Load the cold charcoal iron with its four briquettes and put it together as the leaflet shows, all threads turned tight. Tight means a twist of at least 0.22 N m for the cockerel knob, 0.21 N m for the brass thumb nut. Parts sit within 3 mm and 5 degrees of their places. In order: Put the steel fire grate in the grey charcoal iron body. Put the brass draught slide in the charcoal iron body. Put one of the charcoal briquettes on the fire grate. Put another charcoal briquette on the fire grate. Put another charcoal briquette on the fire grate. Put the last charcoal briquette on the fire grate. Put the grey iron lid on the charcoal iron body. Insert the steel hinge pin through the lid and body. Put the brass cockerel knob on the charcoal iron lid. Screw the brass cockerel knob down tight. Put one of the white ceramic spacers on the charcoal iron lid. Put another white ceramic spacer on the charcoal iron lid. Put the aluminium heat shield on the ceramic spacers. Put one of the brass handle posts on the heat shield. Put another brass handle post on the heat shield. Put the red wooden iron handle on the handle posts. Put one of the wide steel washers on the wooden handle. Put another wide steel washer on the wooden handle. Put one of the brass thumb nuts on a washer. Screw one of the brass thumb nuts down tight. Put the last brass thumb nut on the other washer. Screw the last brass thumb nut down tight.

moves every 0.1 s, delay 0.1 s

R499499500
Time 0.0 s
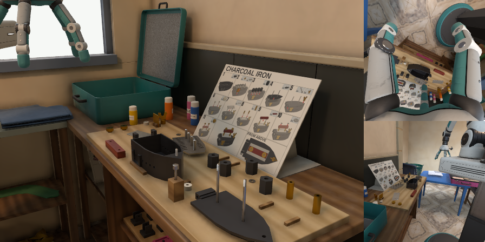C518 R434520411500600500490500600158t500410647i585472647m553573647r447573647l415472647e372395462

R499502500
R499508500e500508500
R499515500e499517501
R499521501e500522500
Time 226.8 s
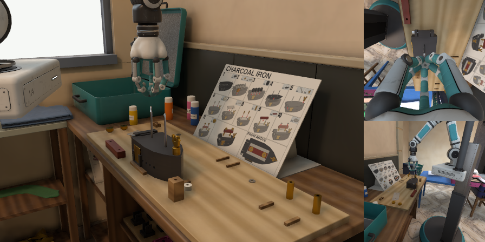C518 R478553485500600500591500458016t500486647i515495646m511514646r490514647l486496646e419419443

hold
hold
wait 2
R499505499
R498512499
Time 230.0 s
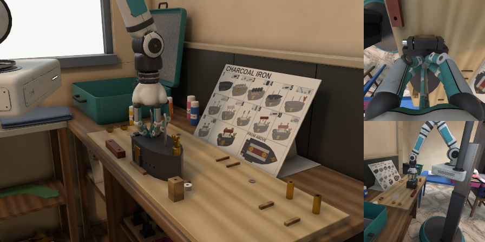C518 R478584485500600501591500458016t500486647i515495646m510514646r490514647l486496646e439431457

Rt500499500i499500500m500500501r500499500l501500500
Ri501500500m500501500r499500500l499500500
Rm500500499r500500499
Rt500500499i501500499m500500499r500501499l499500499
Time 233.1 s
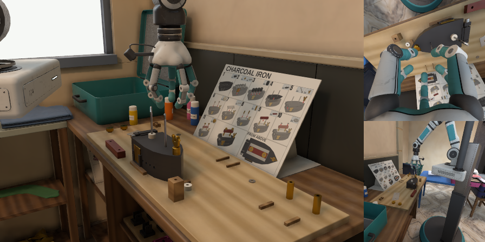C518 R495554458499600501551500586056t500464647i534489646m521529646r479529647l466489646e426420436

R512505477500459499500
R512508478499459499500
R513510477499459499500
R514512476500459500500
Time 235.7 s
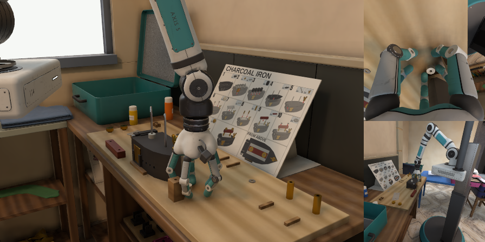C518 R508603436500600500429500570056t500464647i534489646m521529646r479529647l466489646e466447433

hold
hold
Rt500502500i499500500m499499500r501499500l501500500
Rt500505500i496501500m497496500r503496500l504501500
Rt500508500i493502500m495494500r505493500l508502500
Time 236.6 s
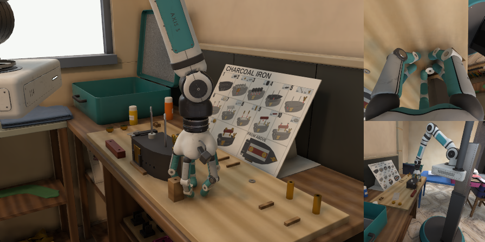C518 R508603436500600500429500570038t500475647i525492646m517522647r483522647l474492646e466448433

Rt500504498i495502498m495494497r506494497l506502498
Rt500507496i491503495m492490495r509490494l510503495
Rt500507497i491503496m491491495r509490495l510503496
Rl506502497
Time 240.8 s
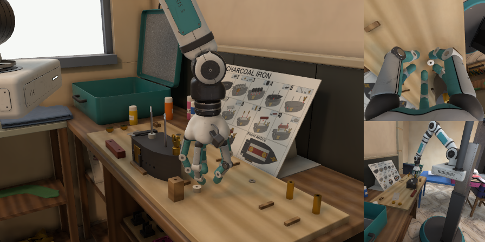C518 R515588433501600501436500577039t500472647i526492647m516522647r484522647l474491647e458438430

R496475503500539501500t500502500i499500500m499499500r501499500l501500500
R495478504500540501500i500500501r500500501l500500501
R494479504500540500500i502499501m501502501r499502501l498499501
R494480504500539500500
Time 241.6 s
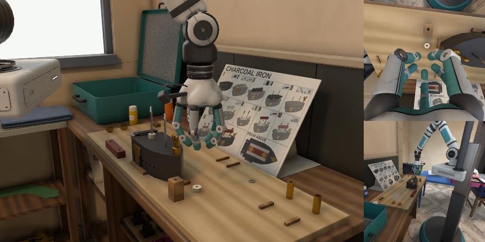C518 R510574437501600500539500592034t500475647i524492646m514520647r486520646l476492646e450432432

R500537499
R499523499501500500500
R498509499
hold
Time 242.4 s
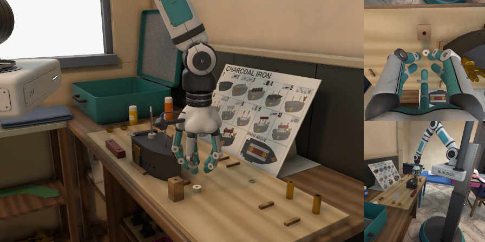C518 R510589437500600500541500591034t500475647i524492646m514520647r486520646l476492646e458438432

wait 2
R498508501
R497518502
R497526502
R498529500
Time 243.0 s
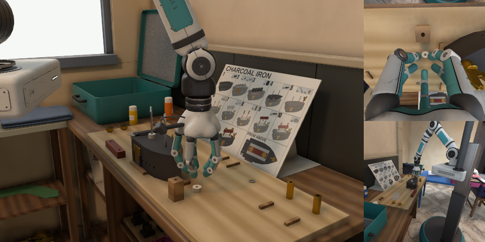C518 R510594438500600500541500591034t500475647i524492646m514520647r486520646l476492646e462443433

R499523499
R499514499
R499506499
R499501500
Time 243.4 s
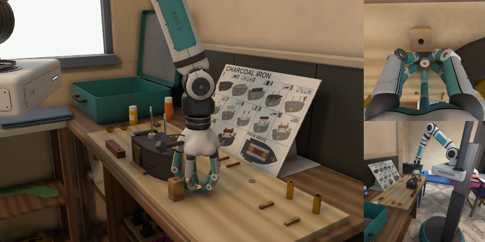C518 R509603438500600500541500591034t500475647i524492646m514520646r486520646l476492646e467448434

hold
hold
Rt500503500i499500500m499499500r501499500l501500500
Rt500506500i496501500m497496500r502496500l504501500
hold
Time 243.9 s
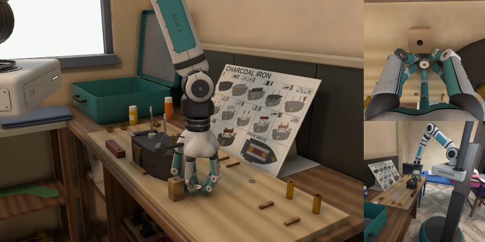C518 R509603438500600500541500591032t500477647i524492646m514520647r486520646l476492646e467448434

Rt500506500i495502500m497496500r503496500l504502500
Rt500506500i495502500m497496500r503496500l504502500
Rt500506500i495502500m497496500r503496500l505502500
Rt500502500i495502500m499497500r503496500l505501500
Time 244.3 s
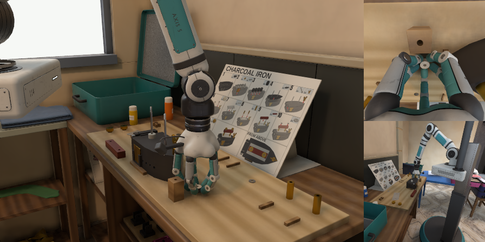C518 R509603438500600500541500591020t500484647i518494647m511516647r489516647l481494647e466448434

Rt500501499i495502500m500499499r500500499l505501500
R499500499i499500500r500500499l505502500
Rt500504498i497501498m498496498r503496498l502501499
Rt500508497i492502496m495492496r506492496l506502496
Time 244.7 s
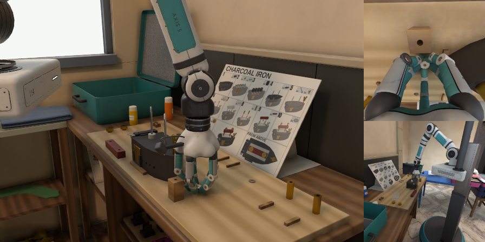C518 R509603438500600500541500591021t500484647i516495648m511516647r489516647l485495648e466448434

Rt500510495i488504493m492488493r508488493l510503493
Rt500511494i486505492m491488492r509488492l512504492
Rm491488493
Rt500510495r508488493l511503494
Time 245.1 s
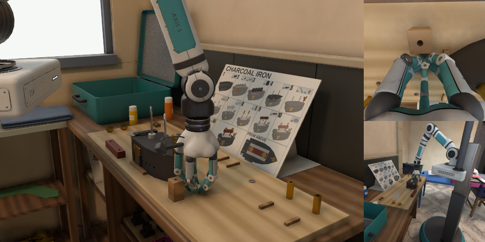C518 R509603438500600500541500591017t500486647i515495647m510515647r490514647l486496646e467448434

Rm492488493
hold
R500498499
R500491499
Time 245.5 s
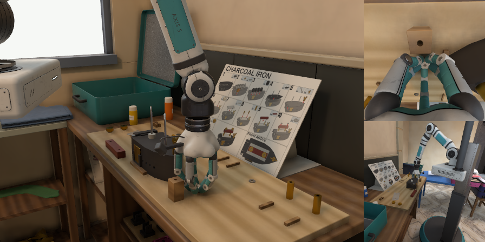C518 R509603438500600500541500591017t500485647i515495647m510515647r490514647l486495646e466448434

R499481499
R499465499
R499450499
R499442499
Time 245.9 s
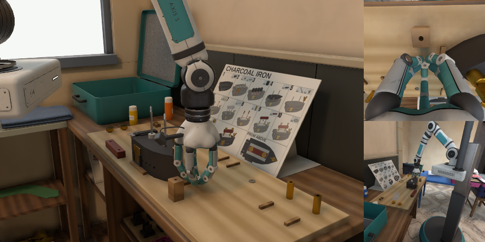C518 R509592438500600500541499591017t500485647i515495647m510515647r490514647l486495646e457438433

R498441501
R491445511500499501500
R482452524500497501500
R474461534500496500500
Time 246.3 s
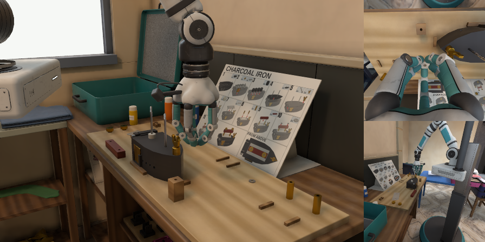C518 R508570440500600500541499591017t500485647i515495647m510515647r490514647l486495646e444428432

R470468540500496500500
R469474542500496501500
R471479539500497501500
R478489527501498501500
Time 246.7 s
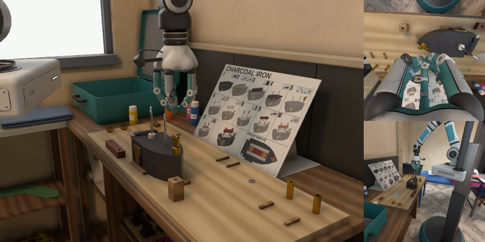C518 R494554459500600499534500594017t500485647i515495647m510515647r490514647l486495646e424419437

R487499515
R494502506
R498501502
hold
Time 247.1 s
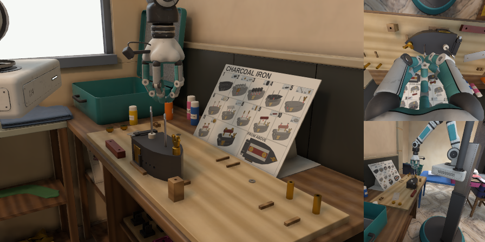C518 R489553466500600500533500594017t500485647i515495647m510515647r490514647l486495646e422419437

hold
hold
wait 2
R499505498
R499512498
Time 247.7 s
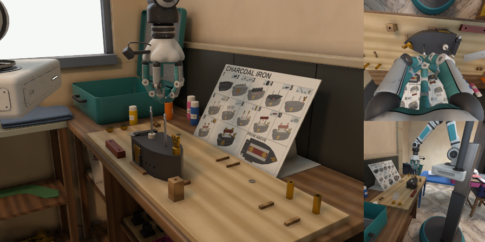C518 R489553466500600500533500594017t500485647i515495647m510515647r490514647l486495646e423419437

R499514498i487506492m493487492r509489493l511504494
R500513498
R499511498
R499508499
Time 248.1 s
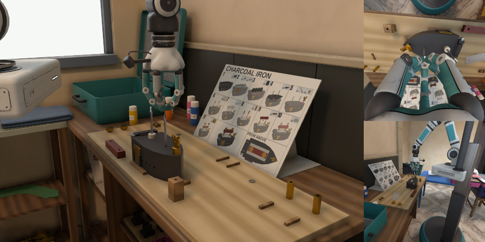C518 R489560466499600500533500594017t500485647i515495647m510514647r490514647l486496646e428421439

R499504499
hold
hold
R499504499
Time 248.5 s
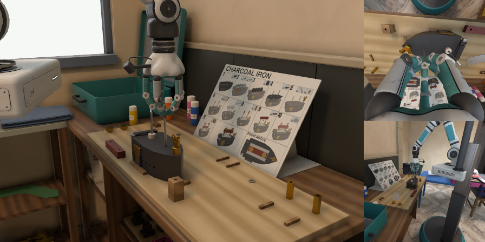C518 R489561466499600500533500594017t500485647i515495647m510514647r490514647l486496646e429421440

R499509499
R499517499
R499524499
R499528499
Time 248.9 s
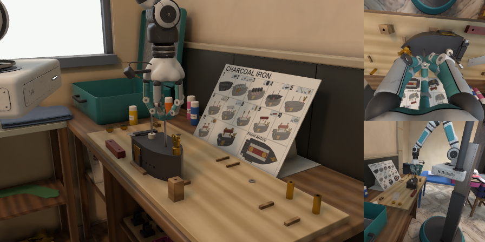C518 R489567466499600500533500594017t500485647i515495647m510514647r490514647l486496646e434424442

R499528499
R499527499
R499524499
R499517499
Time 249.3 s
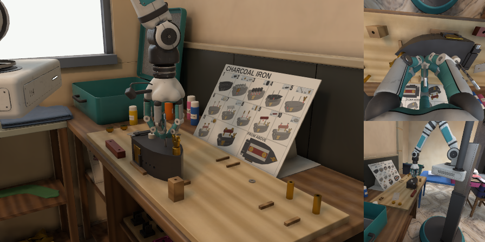C518 R489580466499600500533500594017t500485647i515495647m510514647r490514647l486496646e443430446

R499509499
R499503499
hold
hold
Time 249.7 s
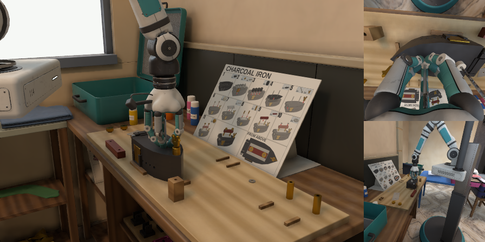C518 R489584466500600500533500594017t500485647i515495647m510514647r490514647l486496646e445431447

Rt500507496i490505494m494491495r506491495l508503495
Rt500503499i497502499m498497499r502497499l503501499
Rt500499500i501500500m501500500r500501500l499500500
hold
Rm500500499r500500499
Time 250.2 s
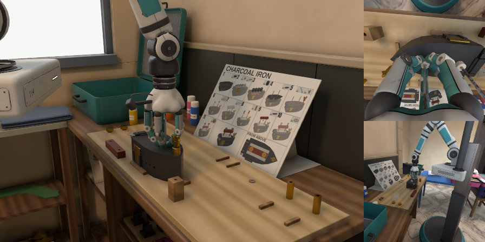C518 R489584466500600500533500594020t500484648i516495647m511516648r489516648l485495647e445431447

Rt500499499i501500499m500501499r499500499l499500499
Rt500497499i503499499m502502499r498502499l497499499
Rt500492500i507498500m504505500r496506500l493498500
Rt500492500i507498500m504506500r495506500l492497501
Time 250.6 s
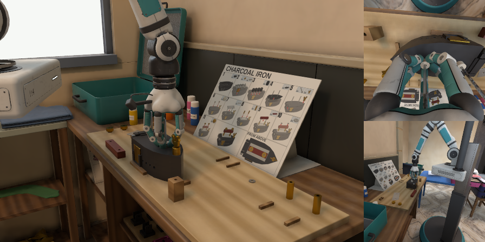C518 R489584466500600500533500594024t500482647i518494646m512517647r488517646l483495646e445431447

Rm502503500r497503500l495498501
Ri502499500r499500500
Rr501499500
Rm500499500
hold
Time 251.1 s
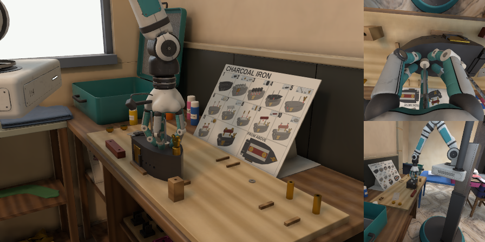C518 R489584466500600500533500594034t500475647i524492646m515520647r485520647l477493647e445431447

R499498499
R499493499
R499485499
R499473498
R499462498
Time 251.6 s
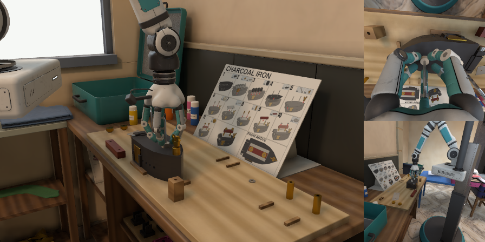C518 R489580466500600500533500594034t500475647i524492646m515520647r486520647l477493647e443429446

R499458499
R499460499
R500470499
R500481499
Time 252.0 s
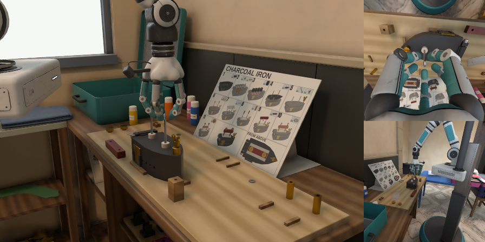C518 R489562466500600501533499594034t500475647i524492646m515520647r486520647l477493647e430422440

R500491499
hold
hold
hold
hold
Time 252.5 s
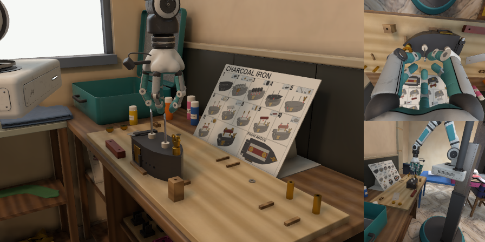C518 R489559465500600500533500594034t500475647i524492646m515520647r486520647l477493647e427420439

Rt500497501i505498502m502503501r498503501l495498502
Rt500482505i520494505m511515505r489515505l474491506
Rt500462506i558481501m523532505r477531505l448483503
Rt500451501i576475486m527538502r473538502l432478490
Rt500458495i558481483m527538495r473538495l443482483
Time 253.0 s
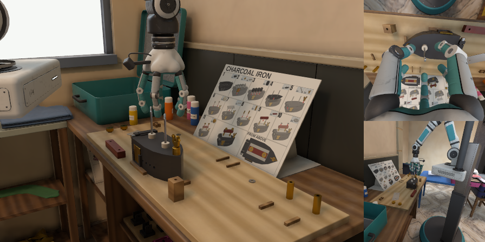C518 R489559466500600500533500594104t500438653i575475650m535548653r466547652l429477651e427420439

Rt500473494i530490485m518525494r482525494l466489484
Rt500485495i513496491
Rt500493498i511497492r496505498l488496490
hold
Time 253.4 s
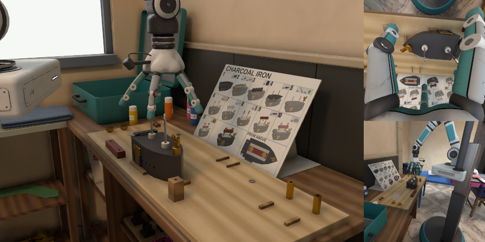C518 R489559466500600500533500594158t500409646i608465633m552572647r448572647l394466635e427420439

Rt500500501
R498496501t500510501m498497500r502497500
R497490505t500514500m496495500r504494500
R494487517500501500500i502499498m495493500r506492500
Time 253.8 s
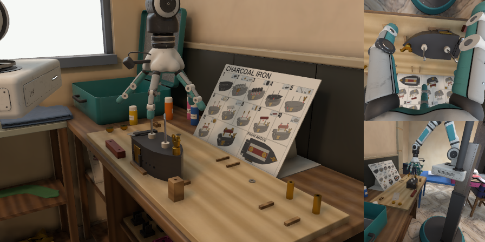C518 R489557467500600500533500594153t500418647i611464631m550569647r450569647l388464629e425420439

R489488535500503500500t500508499m494492499r506492499
R485492549500505500500t500506500m494492500r506492500l499500500
R483496555500506500500t500505500m494492500r506492500
R482498557501506500500t500505500m494491500r506491500
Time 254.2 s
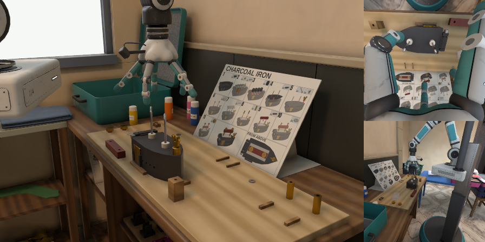C518 R483554487500600499540501592130t500427647i613463629m543559647r458559647l386463629e423420445

R482499557501507500500t500505500m494491500r506491500
R482502556501507500500t500506500m494491500r507491500
R483508555501507500500t500507500m494491500r507491500
R484519551501508501500t500508500m493491500r507491500
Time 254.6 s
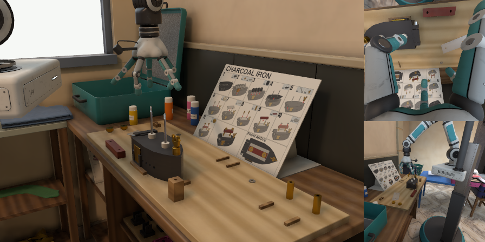C518 R476556512500600499549500587107t500435647i613463629m536548647r466548647l387464629e424424457

R486532546501508501500t500508500m493491500r507490500
R487540542501507500500t500508500m493491500r507490500
R487543540501507500500t500508500m494492500r503496500
R488543538501506500500t500509500m497496500r503496500
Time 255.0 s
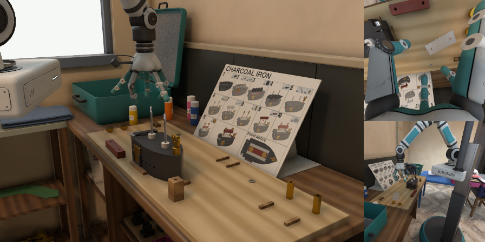C518 R470572532500600499559501581083t500445647i613463629m528538647r473537647l387464629e430435474

R489542534501505500500t500510500m498497500
R492536526502504499500t500501500r501499500
R495526514t500506498i499500501m495493498r504494498l501500501
R498514505501501500500t500502500i500500499m499499500r500499500l500499500
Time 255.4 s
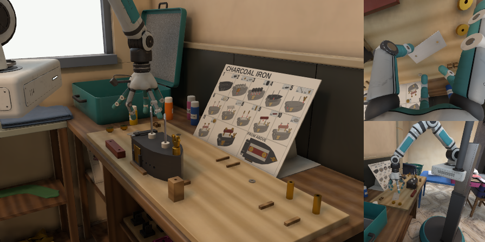C518 R466588544500600500563500577073t500452646i613463629m525534647r475535646l387464629e432447486

R499505501t500505500
Rt500504500i500500499m499498500r502498500l501500500
Rt500502500i502499498m501501500r500501500l499500499
Ri502499498
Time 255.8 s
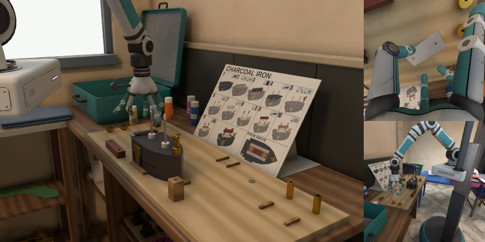C518 R466589544500600500564500577067t500457646i609465633m524533646r476533646l390464632e433448487

Rl496499496
Ri504499496r499501500l497499497
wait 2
R499508499i503499498
R500519499
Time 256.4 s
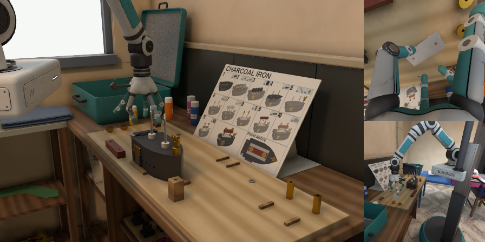C518 R466591544500600500564500577070t500457646i610464632m525534647r475535646l389464630e433449488

R500527499i503499497
R500528499
R499522499i501500499
R499514499
